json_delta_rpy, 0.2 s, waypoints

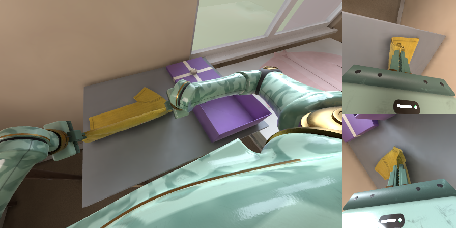R 415 -166 105, 48 -4 -88, -87 5 -48, 4. L 436 222 105, 48 -3 -88, 88 -5 48, 3. Base. Head -25 58. Camera 139 -29 534, 48 -22 -85, -42 -91 0

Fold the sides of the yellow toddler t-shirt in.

{"right": {"position": {"x": -16.5, "y": -0.1, "z": -17.3}, "rotation": {"roll": 0.2, "pitch": -0.3, "yaw": 0.0}, "grip": 0.02}, "left": {"position": {"x": -15.3, "y": 0.7, "z": -17.3}, "rotation": {"roll": -0.2, "pitch": -0.7, "yaw": 0.0}, "grip": 0.01}, "base": {"forward": 0.2, "left": 0.7, "turn_left": 0.0}, "head": {"pan": 0.2, "tilt": 0.0}}
